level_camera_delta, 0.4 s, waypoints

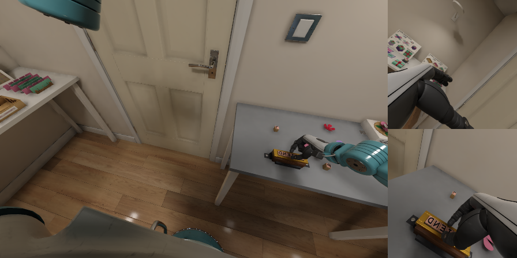R 402 505 291, -23 97 7, 26 0 97, 6, tips 15 31 123, 16 60 124, 6 44 73. L -253 19 390, -9 10 99, 100 0 9, 96, tips 15 12 123, 21 -106 124, 4 -106 125. Base. Camera 561, 0 77 64, 100 0 0

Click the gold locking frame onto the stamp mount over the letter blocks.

R500505500500500500506t500496502i499506502m500500502 B500500500
